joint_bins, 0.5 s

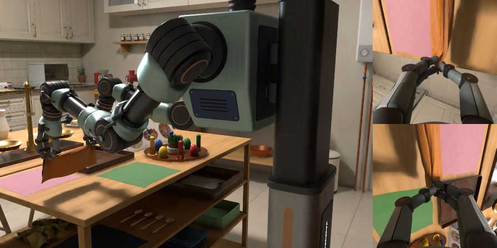R joints 46 -14 64 -8 -87 5, 712 -102 914, 39 8 -92, 92 1 39, 0, tips 0 -5 142, 12 6 145, -12 7 144. L joints 46 -15 64 -9 -87 7, 711 95 913, 39 -8 -92, -92 -1 -39, 0, tips 0 14 145, 12 0 147, -12 -3 146. Torso joints 691. Base. Camera -322 814 1226, 54 -82 -18, -84 -55 0

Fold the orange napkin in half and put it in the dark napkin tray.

128 128 128 128 128 128 0 128 128 128 128 128 128 128 128 128 127 128 130 128 127 128 0 128 128 128 128 128 128 128 128 128 128 128 128 128
